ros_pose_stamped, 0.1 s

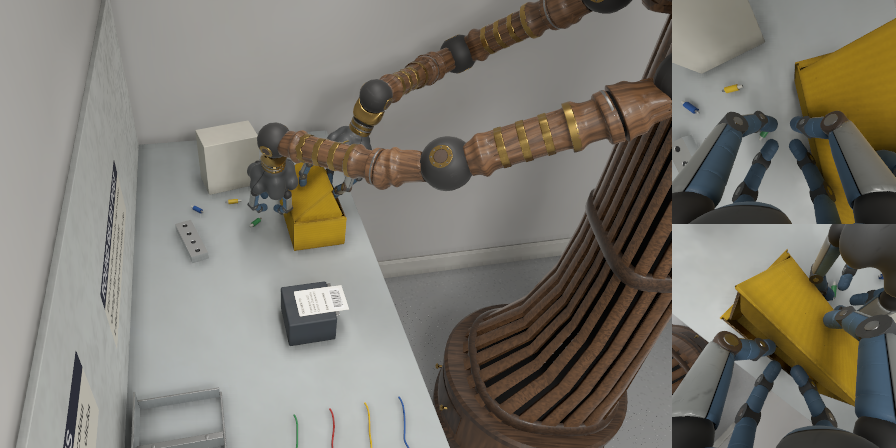R 710 -83 124, 34 11 -94, 30 -95 0, 40, tips 0 -30 177, 84 0 178, -1 30 178, -20 0 179. L 873 -54 83, 9 -36 -93, -68 -70 20, 32, tips 0 26 179, 26 0 178, 0 -26 179, -25 0 178. Base. Camera 695 1207 1100, 0 -76 -65, -100 -4 5
right_pose: {position: {x: 0.7099, y: -0.0828, z: 0.1235}, orientation: {x: -0.972, y: -0.151, z: -0.178, w: 0.029}}
right_gripper: {position: 0.0398}
right_thumb: {thumb_x: 0.0000, thumb_y: -0.0298, thumb_z: 0.1768}
right_index: {index_x: 0.0840, index_y: -0.0001, index_z: 0.1784}
right_middle: {middle_x: -0.0014, middle_y: 0.0296, middle_z: 0.1782}
right_ring: {ring_x: -0.0198, ring_y: 0.0000, ring_z: 0.1787}
left_pose: {position: {x: 0.8734, y: -0.0542, z: 0.0825}, orientation: {x: 0.915, y: -0.355, z: 0.111, w: 0.155}}
left_gripper: {position: 0.0320}
left_thumb: {thumb_x: 0.0000, thumb_y: 0.0260, thumb_z: 0.1791}
left_index: {index_x: 0.0258, index_y: -0.0002, index_z: 0.1784}
left_middle: {middle_x: -0.0003, middle_y: -0.0257, middle_z: 0.1786}
left_ring: {ring_x: -0.0249, ring_y: -0.0003, ring_z: 0.1783}
base: {forward: 0.0000, left: 0.0000, turn_left: 0.000}

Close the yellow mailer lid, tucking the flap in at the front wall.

right_pose: {position: {x: 0.7083, y: -0.0839, z: 0.1175}, orientation: {x: -0.975, y: -0.151, z: -0.162, w: 0.028}}
right_gripper: {position: 0.0483}
right_thumb: {thumb_x: 0.0000, thumb_y: -0.0368, thumb_z: 0.1778}
right_index: {index_x: 0.0790, index_y: -0.0010, index_z: 0.1794}
right_middle: {middle_x: 0.0019, middle_y: 0.0306, middle_z: 0.1802}
right_ring: {ring_x: -0.0192, ring_y: -0.0005, ring_z: 0.1789}
left_pose: {position: {x: 0.8733, y: -0.0545, z: 0.0821}, orientation: {x: 0.915, y: -0.355, z: 0.112, w: 0.154}}
left_gripper: {position: 0.0330}
left_thumb: {thumb_x: 0.0000, thumb_y: 0.0266, thumb_z: 0.1788}
left_index: {index_x: 0.0259, index_y: -0.0003, index_z: 0.1784}
left_middle: {middle_x: -0.0005, middle_y: -0.0257, middle_z: 0.1787}
left_ring: {ring_x: -0.0269, ring_y: 0.0008, ring_z: 0.1793}
base: {forward: 0.0001, left: -0.0001, turn_left: 0.000}
